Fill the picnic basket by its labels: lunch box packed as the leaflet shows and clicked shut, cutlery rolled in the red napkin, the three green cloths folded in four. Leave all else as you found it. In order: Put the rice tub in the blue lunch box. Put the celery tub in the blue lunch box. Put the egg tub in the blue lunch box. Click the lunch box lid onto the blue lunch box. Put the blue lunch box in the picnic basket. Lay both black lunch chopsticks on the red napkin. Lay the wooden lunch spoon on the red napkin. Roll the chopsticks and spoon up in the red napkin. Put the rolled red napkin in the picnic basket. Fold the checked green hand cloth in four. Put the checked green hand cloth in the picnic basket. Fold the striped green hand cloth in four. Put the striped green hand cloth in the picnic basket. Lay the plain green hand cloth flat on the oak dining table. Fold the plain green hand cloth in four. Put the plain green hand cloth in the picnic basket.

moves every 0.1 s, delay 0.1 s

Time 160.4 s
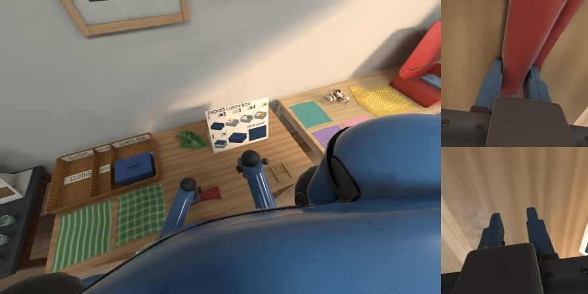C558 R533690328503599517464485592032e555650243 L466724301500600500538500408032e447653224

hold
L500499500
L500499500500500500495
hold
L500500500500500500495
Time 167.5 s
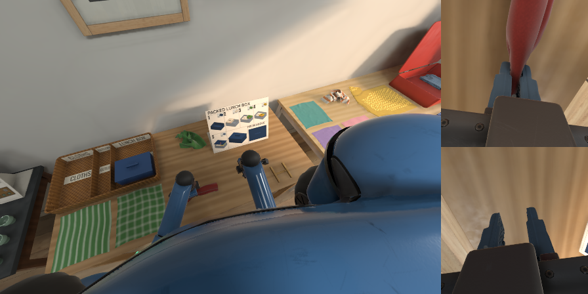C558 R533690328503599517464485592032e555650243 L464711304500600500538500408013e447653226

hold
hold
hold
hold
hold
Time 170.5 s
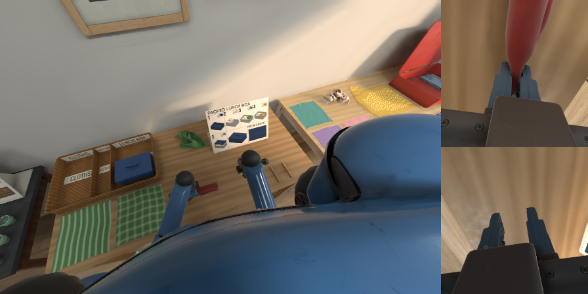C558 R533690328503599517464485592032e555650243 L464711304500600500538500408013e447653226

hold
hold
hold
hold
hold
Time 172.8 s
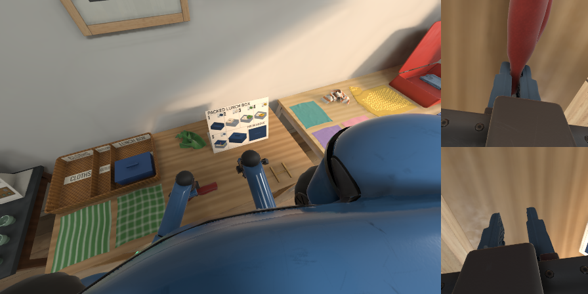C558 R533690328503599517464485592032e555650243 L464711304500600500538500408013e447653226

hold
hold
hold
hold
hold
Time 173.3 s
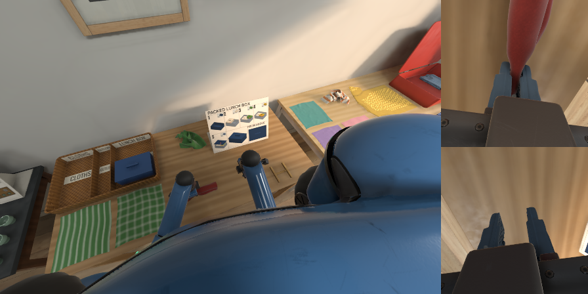C558 R533690328503599517464485592032e555650243 L464711304500600500538500408013e447653226

hold
hold
hold
hold
hold
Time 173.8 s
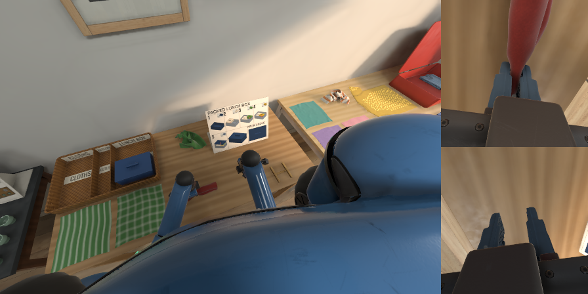C558 R533690328503599517464485592032e555650243 L464711304500600500538500408013e447653226

hold
hold
hold
hold
hold
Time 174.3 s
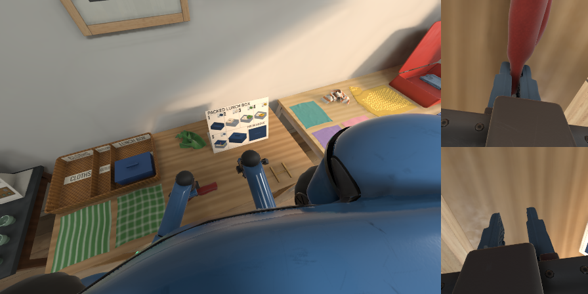C558 R533690328503599517464485592032e555650243 L464711304500600500538500408013e447653226

hold
hold
hold
hold
R499497503501500501500 L493495506500496500500
R499494505503500501500 L487491513500492500500
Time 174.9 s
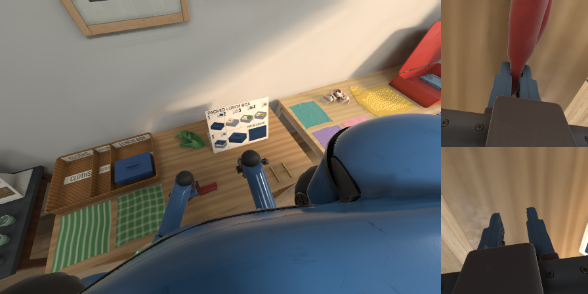C558 R533690328503599517464485592032e555650243 L464711304500600500538500408013e447653226

R499493506504500501500 L485490515500491500500
R499493507503500502500 L484490514500491500500
R499492508504499502500 L483489515500490500500
R498490508505499502500 L483489516500489501500
R498490508505500502500 L483489516500489501500
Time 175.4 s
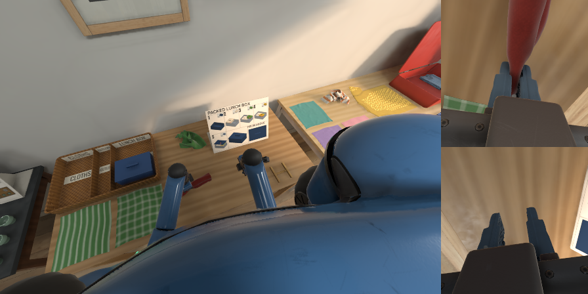C558 R533686331499597523464478591032e554650244 L456706311501600500553499415013e448652232

R499489509505500502500 L482489516500489500500
R498489511505500503500 L482488517500489500500
R498488511506500503500 L482488517500489500500
R498488511506500502500 L482488517500489501500
R498488511506500502500 L482488517500489501500
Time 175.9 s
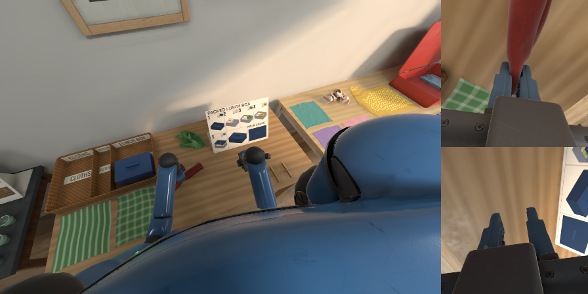C558 R532680337495594533465468588032e554650244 L446699321501600500570499429013e447651241

R498487511506499503500 L483489516500489500500
R498487511506499503500 L483489515500489500500
R498487511506500503500 L484490515500490500500
R498488510506500503500 L484490515500490500500
R499488510506500502500 L485490514500491501500
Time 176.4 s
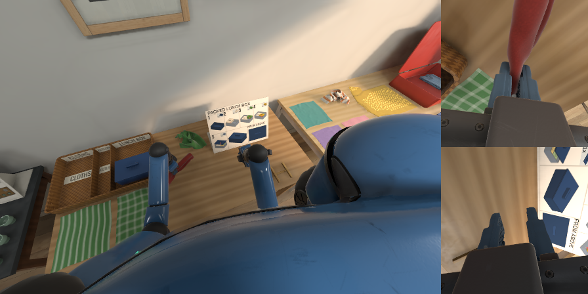C558 R531673343490590543466456583032e553650245 L436693330500600500584499445013e445649252

R499489510505500502500 L486490514500491501500
R499489509505500502500 L487490514500491500500
R499490508505500502500 L487491513501492500500
R498491507504499502500 L486491513500492500500
R498492507504499502500 L486490515500491500500
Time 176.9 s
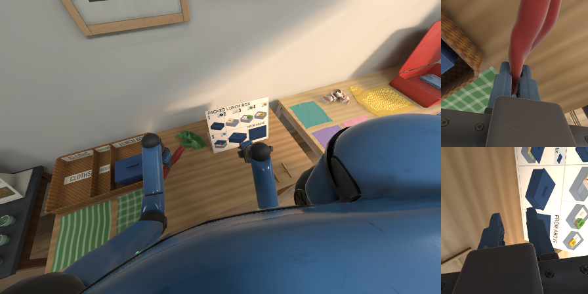C558 R530667348486584552468446578032e552651247 L427688338500600500592500462013e441645262

R499493507503500502500 L486490515500490500500
R500494505503500501500 L485490516500489500500
R500496503 L485489517500488500500
L484488517501488501500
L484488517501488501500
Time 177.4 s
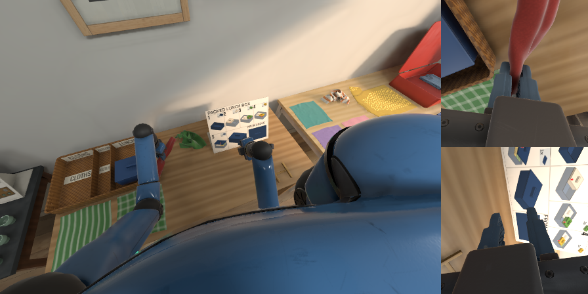C558 R529664351484581556469442575032e551651247 L419682347500600499598500482013e436640272

L484488518500488500500
L483488518500488500500
L483489518500488500500
L483489518500488500500
L484488518500488500500
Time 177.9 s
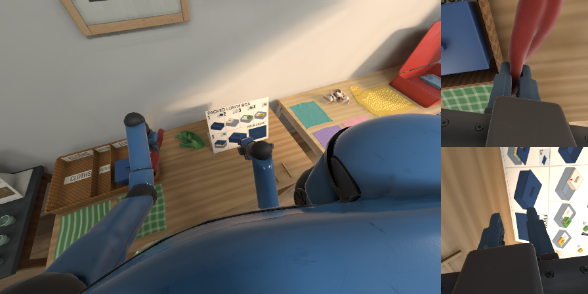C558 R529664351484581556469442575032e551651247 L410677356500600499600500503013e432633281

L484488517501488500500
L485489516501489501500
L486490515500490501500
L486490515500490500500
L487490514501491500500
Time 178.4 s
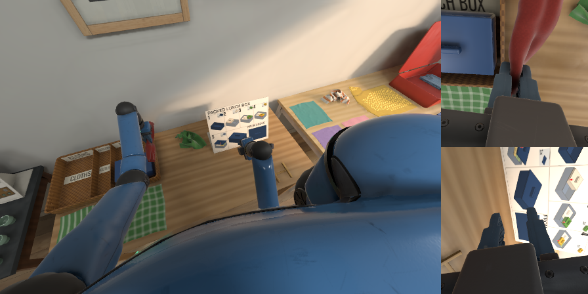C558 R529664351484581556469442575032e551651247 L401670366500600499596500527013e425621292

L489492512501492500500
L493495507
L498497503500499500500
hold
hold
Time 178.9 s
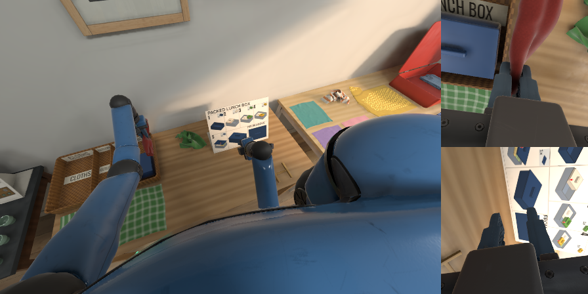C558 R529664351484581556469442575032e552651247 L397667371500600500593500536013e423616296

hold
L500500499
B500501500
B500506500
B500514501
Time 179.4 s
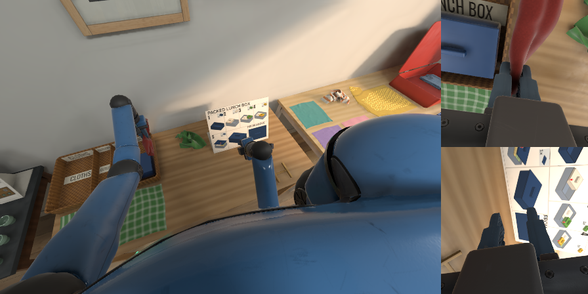C558 R529664351484581556469442575032e551651247 L397667370500600500593500536013e422616295

B500523501
R496498498500500500500 B500531501
B500539501
B500546501
B500551501
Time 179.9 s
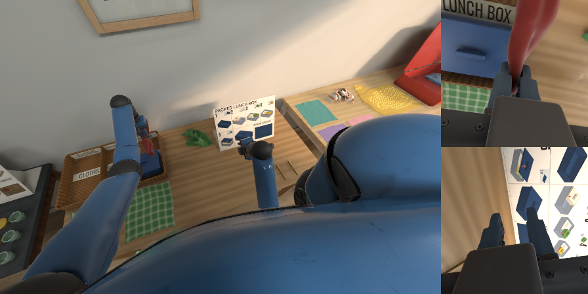C559 R529664351483581556469442575032e551651247 L397667370500600500593500536013e423616295

B500554502
B500556502
B499558502
B499559501
B500557501
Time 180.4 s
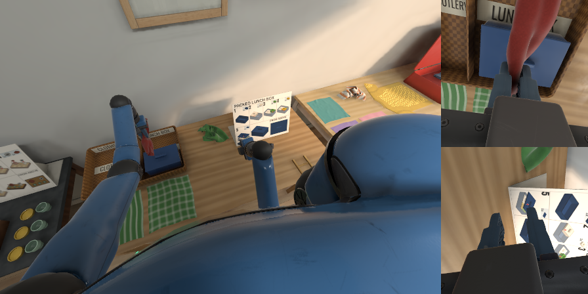C559 R529664351483581556469442575032e551651247 L397667370500600500593500536013e423616295

B500553502
B500549502
B500544501
B500537501
B500529501
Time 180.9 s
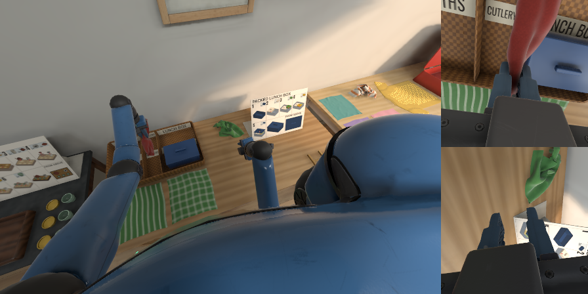C558 R530663351483581556469442575032e552651248 L397668371500600500593500536013e424616296

B500520501
B500512500
R503501501
hold
hold
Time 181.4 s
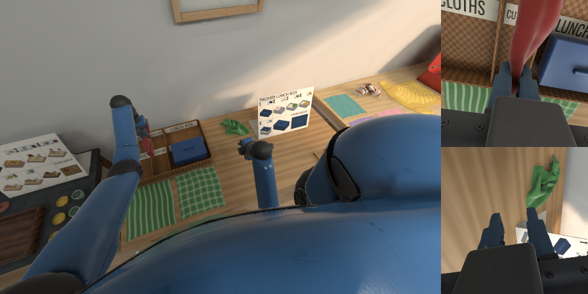C558 R530663351484581556469442575032e552651248 L397668371500600500593500536013e424616296

hold
hold
hold
hold
hold
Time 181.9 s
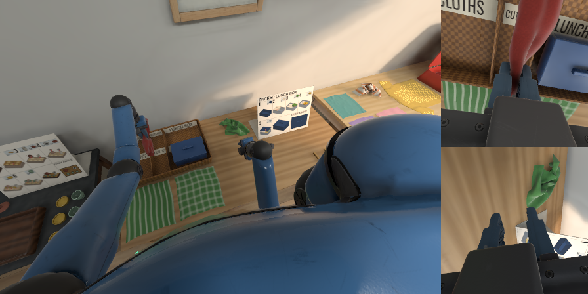C558 R529664351483581556469442575032e552651247 L397667371500600500593500536013e424616296

hold
hold
hold
hold
hold
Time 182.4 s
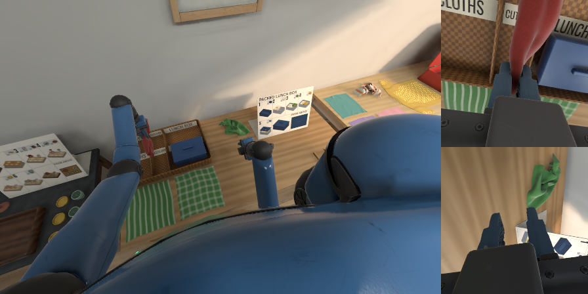C558 R529664351483581556469442575032e551651247 L397667370500600500593500536013e423616295

R500501500 L500501500
R500506500e500506500 L500506500e500506500
R500513500e500514500 L500512500e500514500
R500519500e500519500 L500519500e500520500
R500523500e500520498 L500524500e500521500
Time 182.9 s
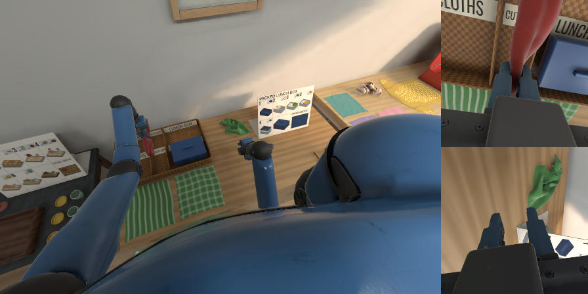C558 R529664351483581556469442575032e551652247 L397668371500600500593500536013e423617296

R500525500e500520497 L500525500e500521499
R500522500e500520499 L500522500e500521500
R501519499e500520500 L500519500e500521500
R501520499e500520500 L500519499e500521500
R500520500e500520500 L500519499e500520500
